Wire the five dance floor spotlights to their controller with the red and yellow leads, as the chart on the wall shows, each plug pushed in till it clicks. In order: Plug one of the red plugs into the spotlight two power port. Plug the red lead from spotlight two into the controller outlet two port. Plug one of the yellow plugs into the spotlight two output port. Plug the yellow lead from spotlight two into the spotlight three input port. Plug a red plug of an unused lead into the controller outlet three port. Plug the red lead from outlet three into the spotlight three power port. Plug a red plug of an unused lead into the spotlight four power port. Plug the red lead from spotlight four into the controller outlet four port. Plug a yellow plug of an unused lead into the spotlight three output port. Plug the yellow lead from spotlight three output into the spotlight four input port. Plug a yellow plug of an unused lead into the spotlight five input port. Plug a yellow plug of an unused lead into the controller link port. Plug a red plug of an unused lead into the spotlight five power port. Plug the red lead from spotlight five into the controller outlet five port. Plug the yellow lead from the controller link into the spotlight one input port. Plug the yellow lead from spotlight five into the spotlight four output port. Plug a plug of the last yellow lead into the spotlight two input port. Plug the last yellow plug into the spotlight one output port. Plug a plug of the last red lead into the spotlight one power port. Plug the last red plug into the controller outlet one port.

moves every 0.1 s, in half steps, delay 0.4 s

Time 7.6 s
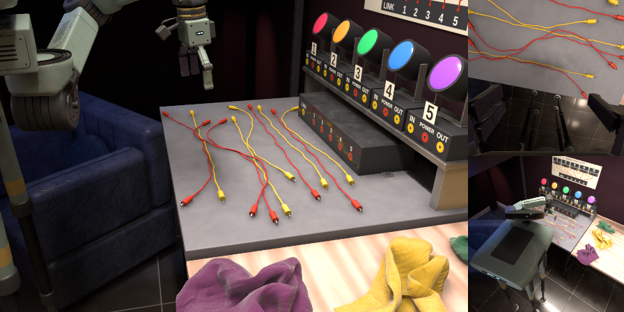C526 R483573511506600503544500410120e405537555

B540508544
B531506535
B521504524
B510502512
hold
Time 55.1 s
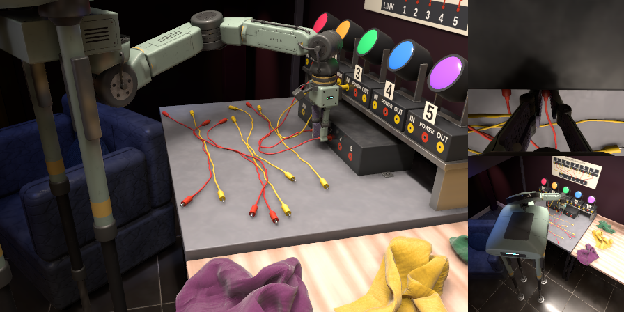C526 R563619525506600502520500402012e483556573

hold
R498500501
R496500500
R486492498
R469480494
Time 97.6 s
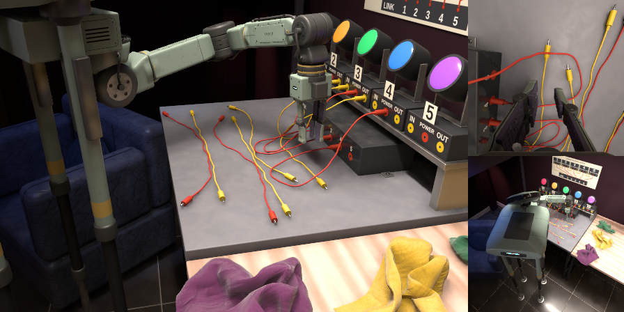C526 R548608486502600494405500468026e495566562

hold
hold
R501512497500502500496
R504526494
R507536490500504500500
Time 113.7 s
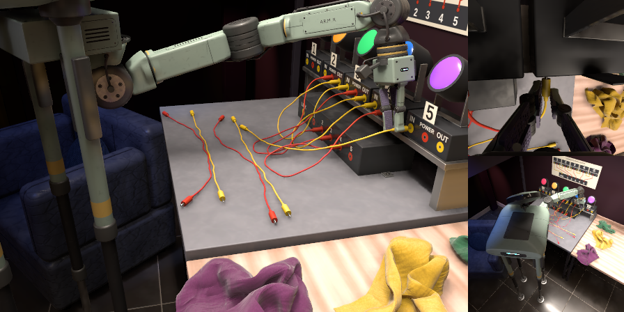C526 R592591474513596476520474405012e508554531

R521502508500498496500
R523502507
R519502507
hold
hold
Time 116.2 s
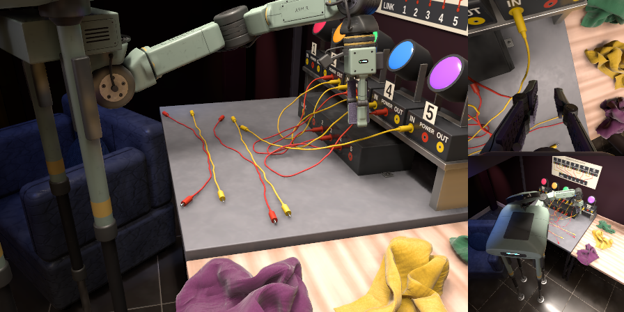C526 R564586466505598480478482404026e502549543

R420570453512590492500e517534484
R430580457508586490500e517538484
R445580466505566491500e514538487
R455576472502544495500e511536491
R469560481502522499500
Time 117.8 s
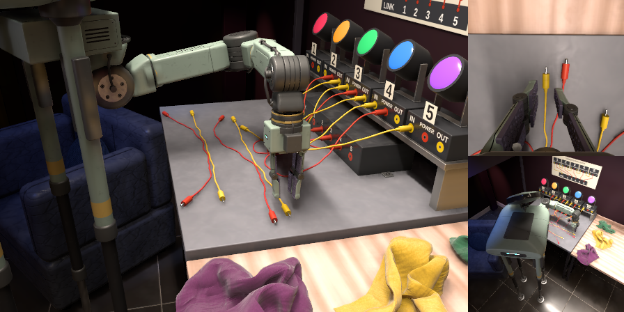C526 R528619447502600493402500480026e507565539

R498514501
hold
hold
hold
hold
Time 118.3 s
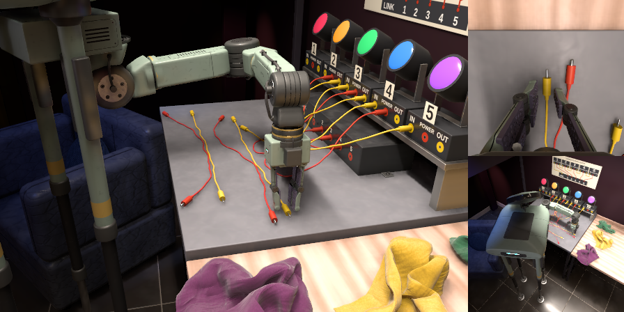C526 R528625447501600493402500480023e507568539

R500498500
R502482499e498484501
R500462500e497474499
R500434504e496464500
R500412511500496500500e492458506
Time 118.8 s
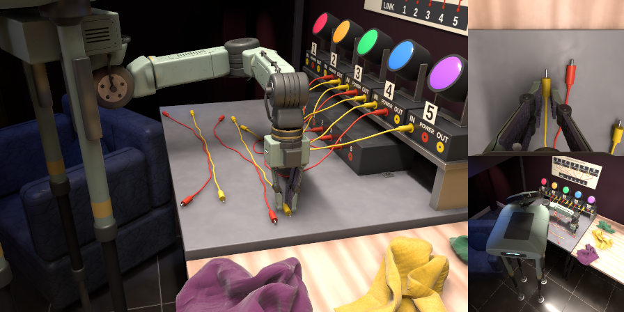C526 R528625447501600493402500480012e507568539

R500396529500490500500e484452518
R499394551500482500500e474448534
R500406577501472502500e463452554
R499424595501466502500e452460570
R499444615501460502500
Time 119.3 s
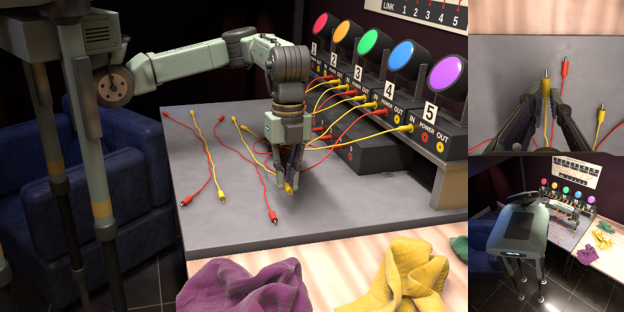C526 R528610448502600493402500479012e506561540

R498460626500456500500
R499474630500452500500
R499484630501452502500e423496583
R499492630501452502500e418496576
R498498632501454502500e416502571
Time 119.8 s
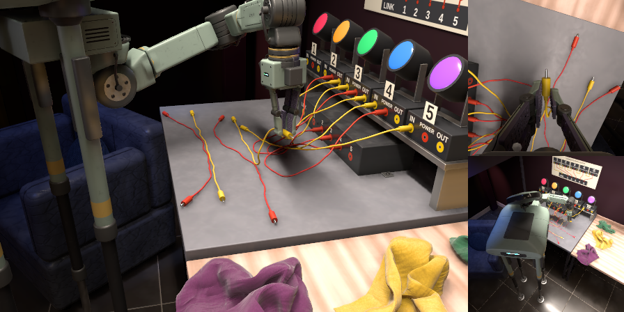C526 R528589472504600493412500452012e496551555

R499506634503452501500e414510567
R498514632502452499500e416514557
R498522632502452499500e415520554
R498528628500454500500e419522545
R500536627500454500500e424520536
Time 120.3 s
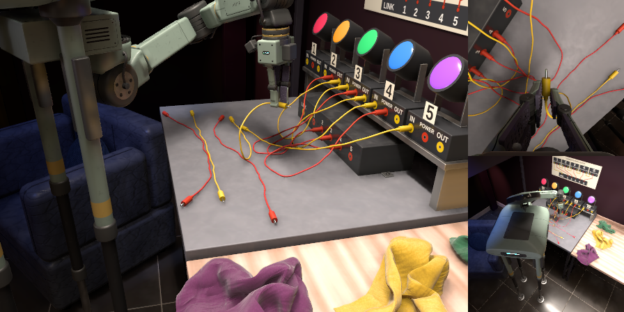C526 R527586510506600495444499417012e471551581

R499542625500454500500
R499546625503454501500
R500546623502456499500
R504548617502458499500
R514550608502462499500e469518510
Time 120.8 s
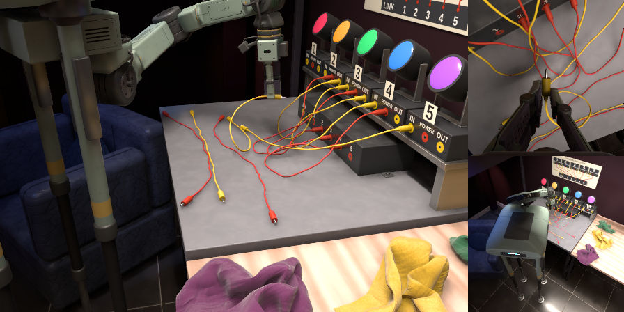C526 R527593540508600498479499402012e453556591

R534552579502474499500
R553552549502486499500
R565552523
R566548514
R554538508
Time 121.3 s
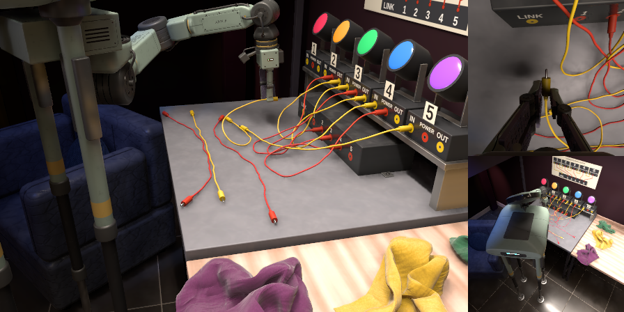C526 R530607572508600501518499402012e441564596

R541528503
R524516500
R510504498
hold
hold
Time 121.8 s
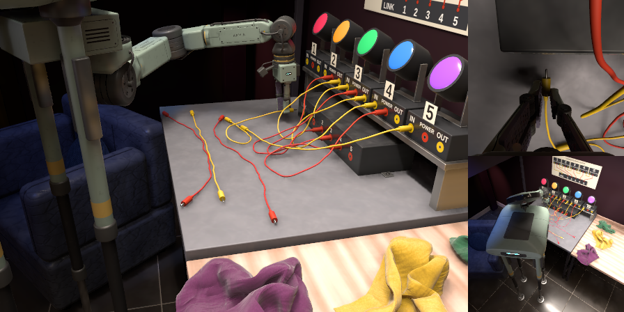C526 R545618577507600501520500402012e452570594

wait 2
R502500499
R504500500
R509500500e507492497
R512500501
R512498503
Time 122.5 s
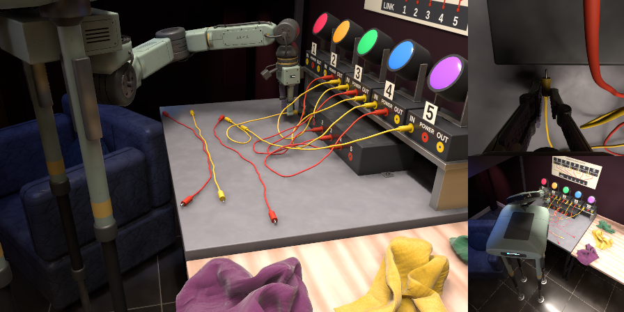C526 R546619576508600502520500402012e453570593

R511500504
R510500502
R512500501
R514500502
R516500502501500497500
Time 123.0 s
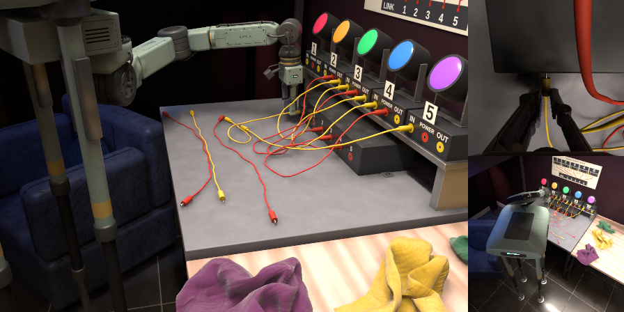C526 R548619577508600501520500402012e456569592

R516500502
R519500503500500496500
R521500504
R523500503
R521500502502500495500
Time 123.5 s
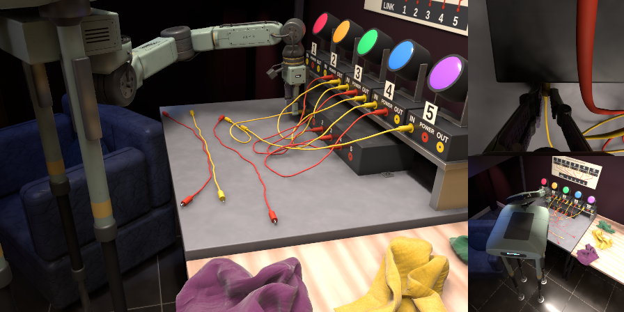C526 R550619577507600502520500402012e458569591

hold
R519500503
hold
hold
hold
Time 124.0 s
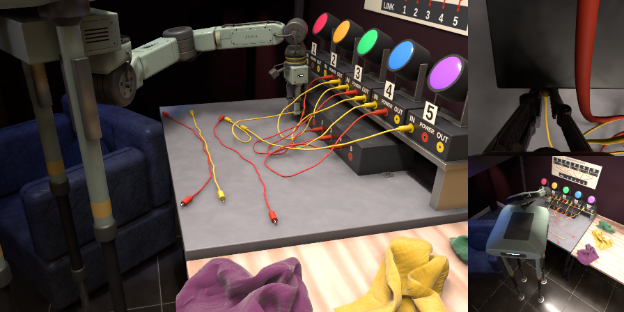C526 R551619577506600501521500402012e459569591

hold
hold
hold
hold
hold
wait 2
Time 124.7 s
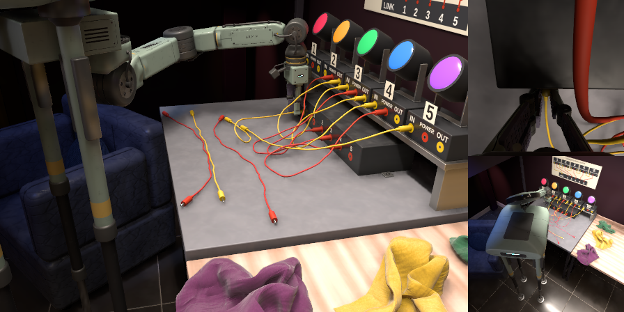C526 R551619577506600502521500402012e460569591

hold
hold
hold
hold
hold
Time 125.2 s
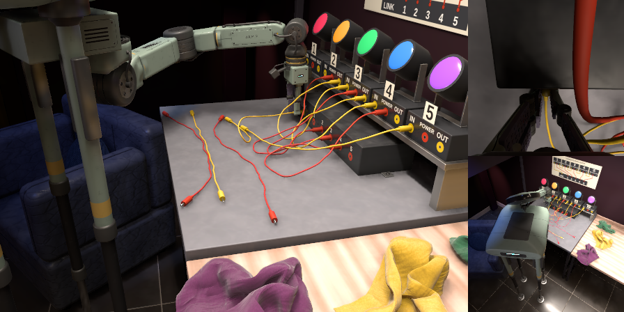C526 R551619577506600502521500402012e460569591

hold
hold
hold
hold
hold
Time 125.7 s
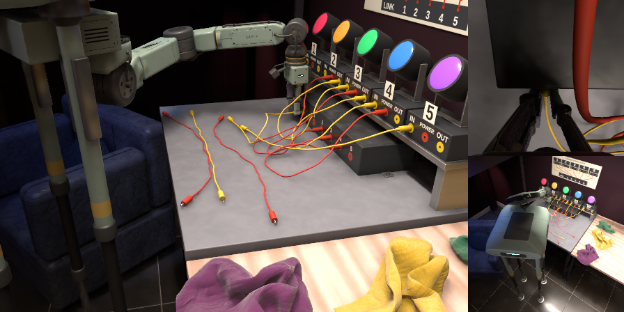C526 R551619577506600502521500402012e460569591

hold
hold
hold
hold
hold
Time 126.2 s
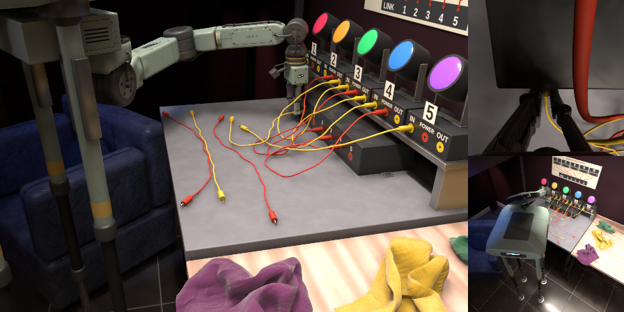C526 R551619577506600502521500402012e460569591

hold
hold
hold
R509500500
R501500497501500493514
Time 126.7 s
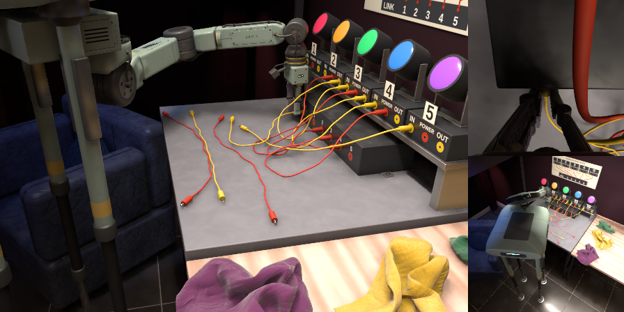C526 R551619577506600502521500402012e460569591

R499500498
hold
hold
R497500499
R485492496
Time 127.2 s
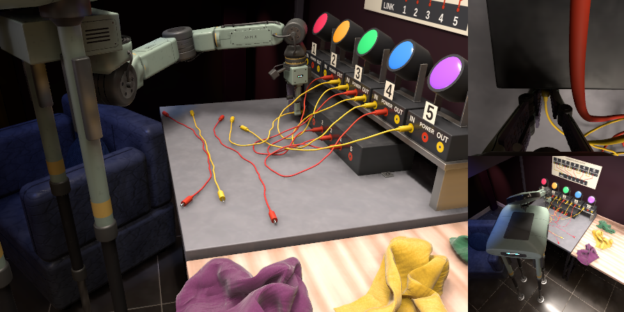C526 R552619577508600502521500402017e459569591

R469480494
R448466491e452480515
R432456485e438472517
R420450479500502500500
R421450470498506501500
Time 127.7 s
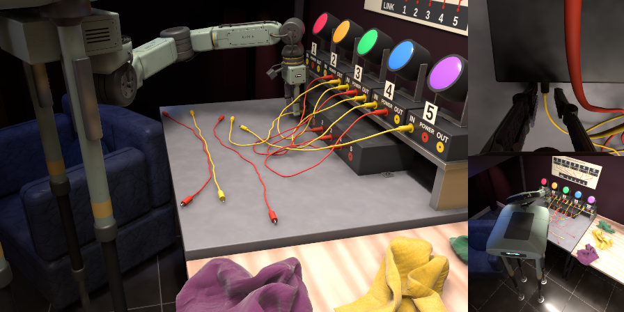C526 R549618577509600502521500402026e457569592

R437460438498518501500
R457470405500532500500e491486500
R477480381500540500500e517484494
R488486372499544498500
R492490365497548499500
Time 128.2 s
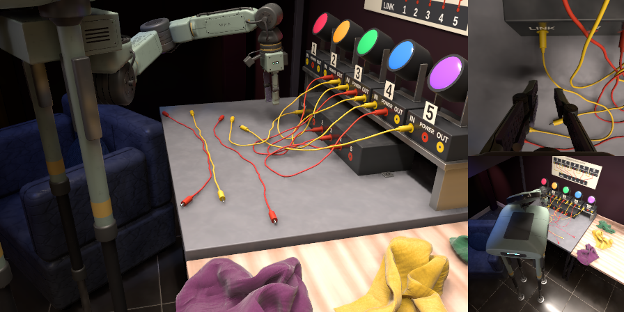C526 R531606571510599502518500402026e442564596

R494490371497546499500
R494492369497548499500e570492475
R492494365499548498500e576490470
R494498369499546498500e580492464
R493500367497548499500e584496458
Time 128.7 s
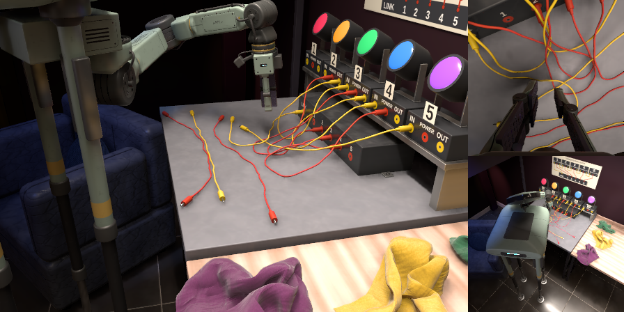C526 R526602540512599498480500402026e447562594

R493502367497548499500e587498450
R494504369497548497500e587500441
R493508367497550497500e587502435
R494510369496550500500e585504426
R495512373496546500500e581508422
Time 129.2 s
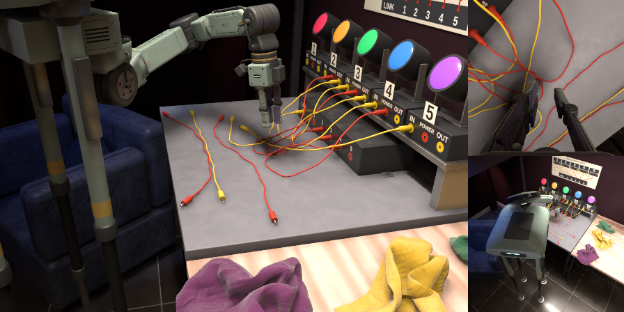C526 R524601505511599493441500419026e467559585

R494514369497548497500e579508412
R494516369497548497500e574510405
R494518375496546500500e564510403
R495534392496538500500
R498548418497526499500
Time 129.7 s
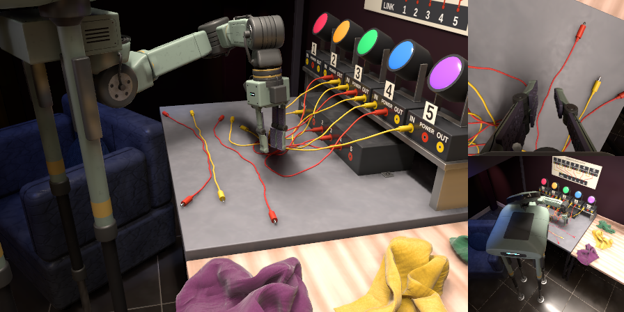C526 R522603471507599486412500452026e490560567

R499548448497512499500
R501540473499504498500
R500524491
hold
hold
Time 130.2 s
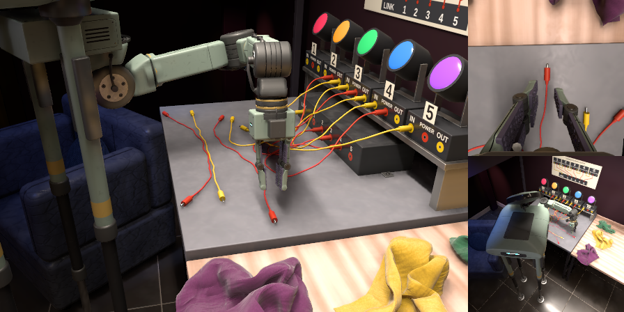C526 R520612443502599483401499484026e505563543

hold
R502510499
R502522499
R502532499500502500500
R501534502
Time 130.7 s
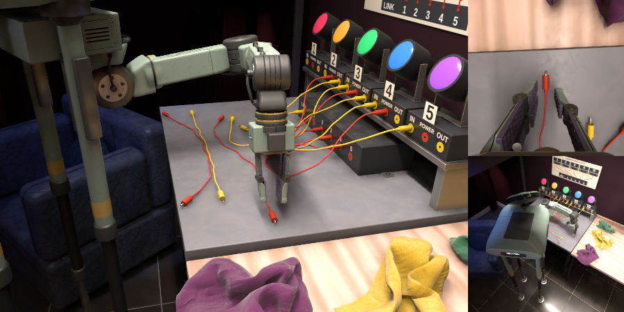C526 R520616441503598483401500485026e507566541

R501530502e499510507
R500524500498500501474
R500514500
R500504500500500500500
hold
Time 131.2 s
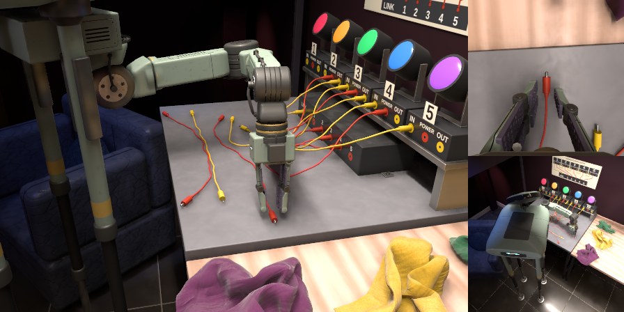C526 R520622441503598483401500485026e507570541

hold
hold
R500498500
R500484500
R502464499
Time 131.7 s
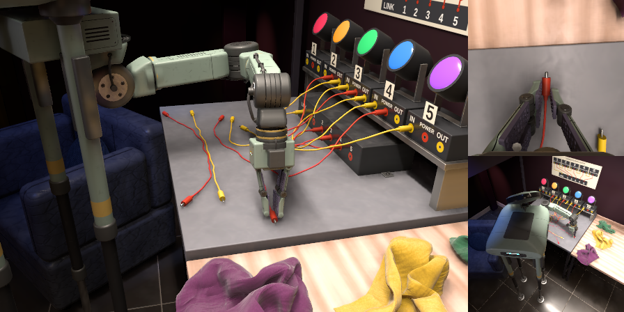C526 R520625441502598482401500485012e507571541

R510438502500494500500
R520422506501482502500e496458500
R548412514499460503500e493448499
R573416522499438503500e491448500
R591422527497424503500e491448495
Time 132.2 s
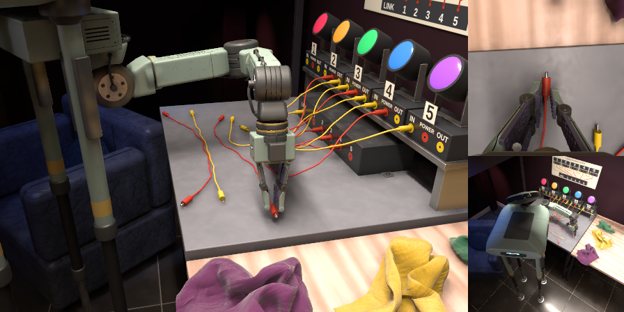C526 R521618441503598482401500484012e507568541

R601430529497416503500e491450491
R606440531497414503500e494456483
R613450532496410502500e497460475
R618466532496408500500e500472471
R620478533495408498500e507482462
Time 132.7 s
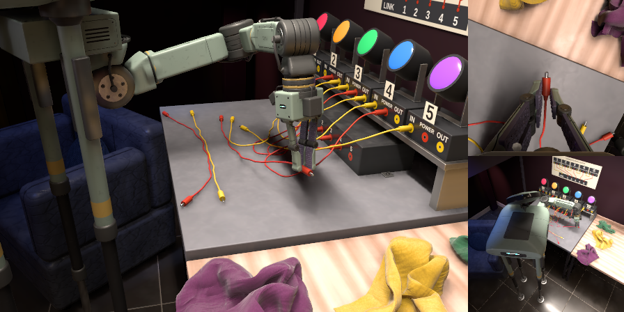C526 R540596447509598484425496434012e505554540

R618490532495416498500e510490454
R616498529497426497500e511498447
R603508524498452496500e516506442
R590516519498476496500e517510444
R568518515501490497500e511516456
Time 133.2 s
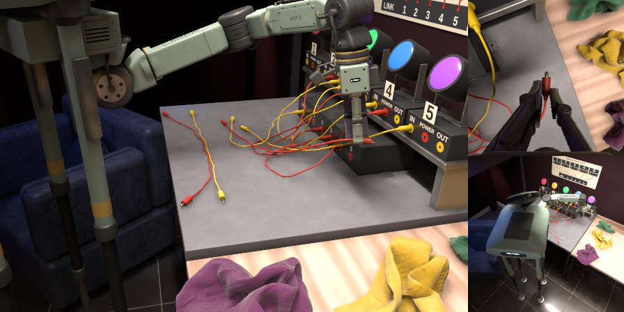C526 R571587455517598491497491400012e506548530

R549514511e508514464
R524508505
R509504500
hold
hold
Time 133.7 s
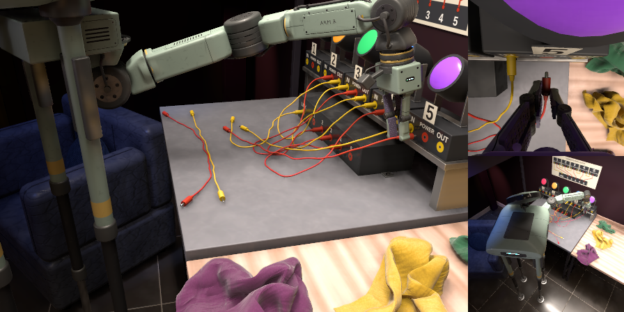C526 R590590459519598494521490403012e509550518

hold
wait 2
R505502502
R510502502
R512500501
R512500501
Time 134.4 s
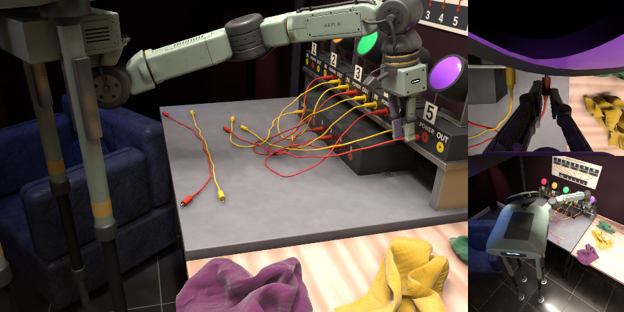C526 R592590460520598494520490403012e509550516

R511500504
R511500504499500498500
R513500505
R515500504
R518500505
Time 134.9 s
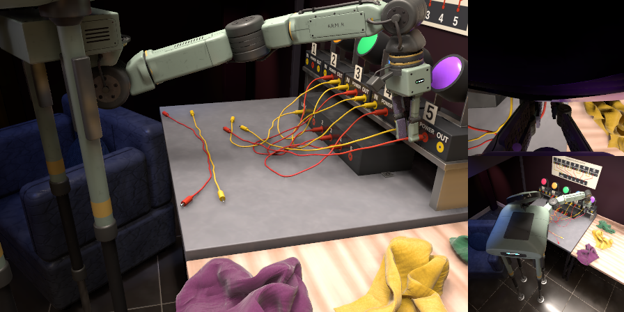C526 R595591460520598494520490403012e509551513

R522502505500500496500
R523502507501500493500
R520502506
hold
hold
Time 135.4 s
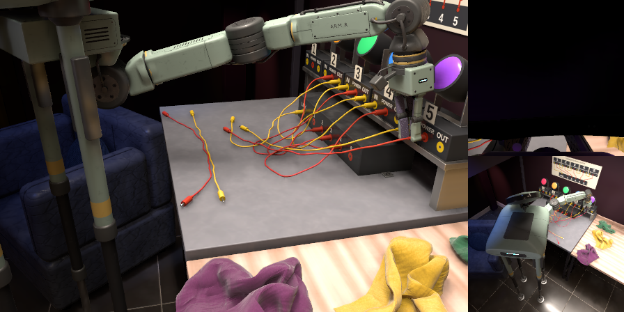C526 R596591461519598494520490403012e510552510

hold
hold
R509502505
R500502504499498494514
R499502503
R499502503501500497500
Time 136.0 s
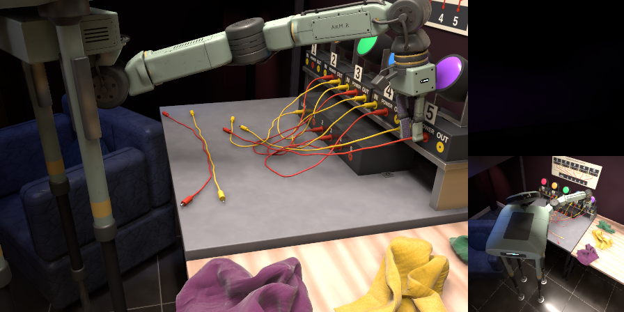C526 R597591461519598494520490402012e510552509

hold
R497496499
R486488498
R472480497
R454470501500498500500
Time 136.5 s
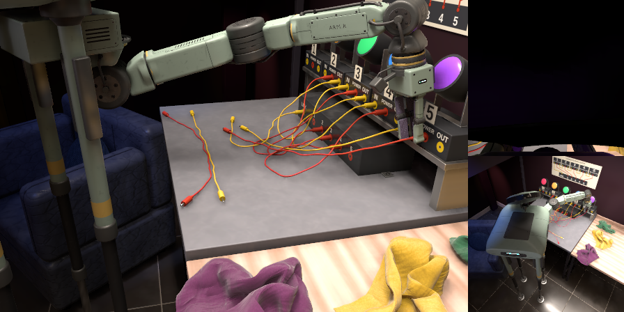C526 R597591461522597494520490403026e510552513

R439468510501492502500e483466554
R422476535500476504500
R411490560501460506500
R405500580499450507500e459476604
R403504586500446509500e449476602
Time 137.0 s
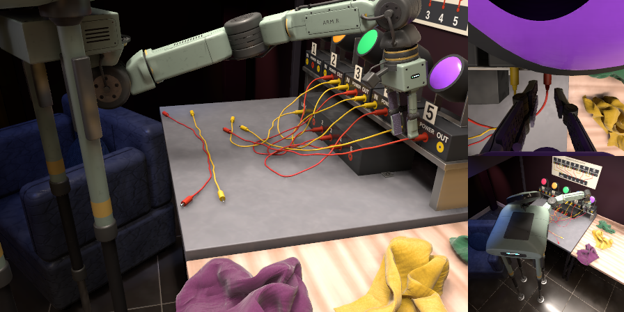C526 R591587461522597495521490403026e509549518

R402506590500446509500e444478595
R405508587500446509500e444488589
R406510588498446510500e450512588
R404512589497444508500
R408518592497442508500
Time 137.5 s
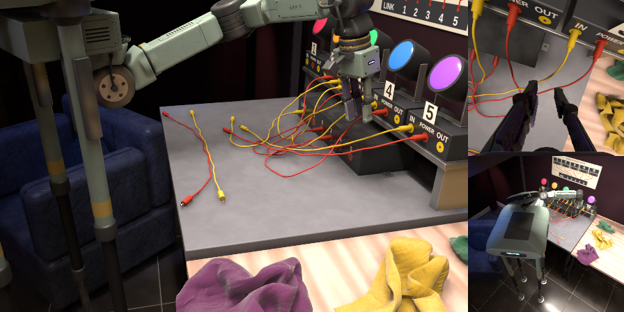C526 R568584476520598502553491416026e499542543

R409522591497442508500
R411524590495444509500e414504576
R411528595494442507500e403502572
R414532596494440507500e397508568
R416538595494440507500e393516564
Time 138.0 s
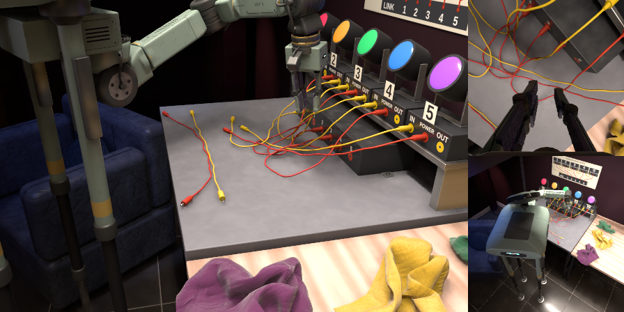C526 R544587499512599507587493451026e483542566

R417542594494440505500e386522558
R417544594493440503500e378526551
R419544593493440503500e367510536
R422546590495446502500e369504522
R435552575496458502500
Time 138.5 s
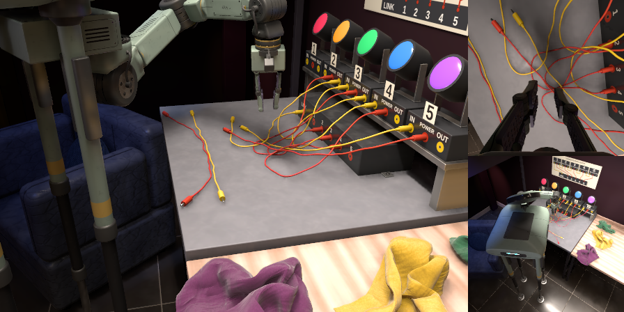C526 R522595524504600506600496500026e458544585

R451560557496472502500
R468556536499484503500
R483540521501494502500
R494520507
R497508503
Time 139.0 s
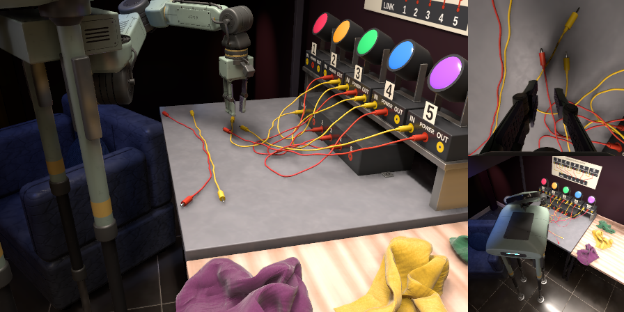C526 R502607547500600501588499548026e425549595

hold
hold
R503510501
R505520502
R505528502500498500500
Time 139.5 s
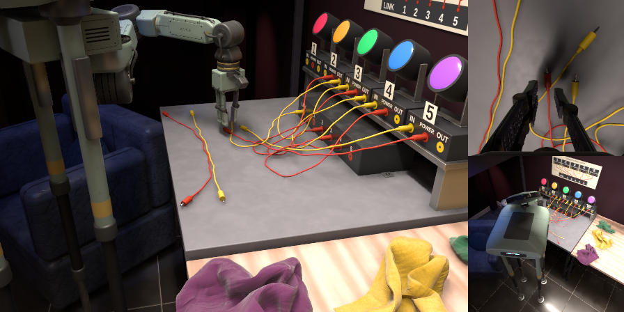C526 R497617552499600500584500554026e418554596

R503528501
R500526500
R500522500
R500512500
hold
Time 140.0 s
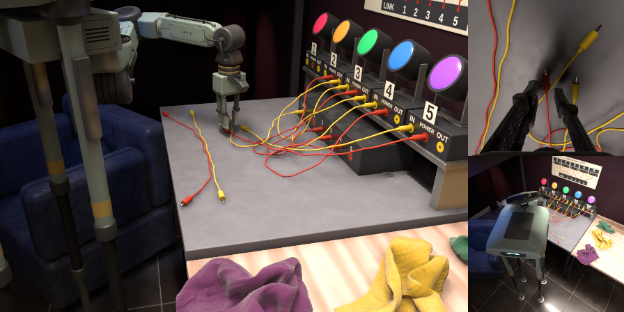C526 R498620553499600501584500554026e419556596

hold
hold
R500500500500500500474
hold
hold
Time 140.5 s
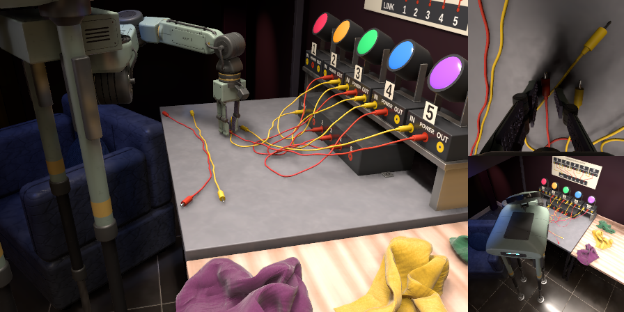C526 R498625553499600501584500555026e420558597

hold
hold
hold
R500498500
R500482500
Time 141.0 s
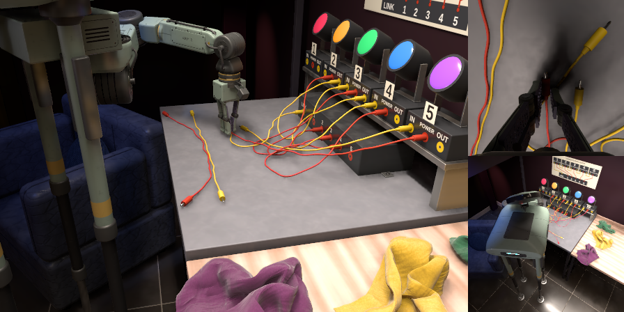C526 R498625553499600501584500555013e420558597

R502462499500502500500
R511436491500510500500e510466493
R526420480500522500500e531460490
R552422455500546500500e575470490
R577434432500568500500e612480487
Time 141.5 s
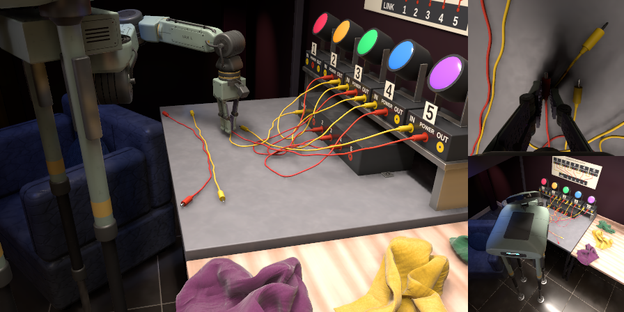C526 R498622553499600501584500555012e419558597

R593444419500580500500e634482477
R597450414500584500500
R596460415500586500500
R597468414499588498500
R601478413501590497500e623506438
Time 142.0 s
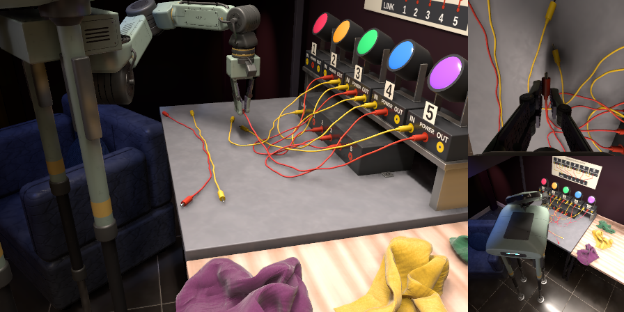C526 R510604542500600501598500519012e433550594

R601488413501590497500e614506431
R602496410501592497500e611514421
R602506410499592498500e603520416
R594524421499582498500e585526422
R580540435498568496500e568528432
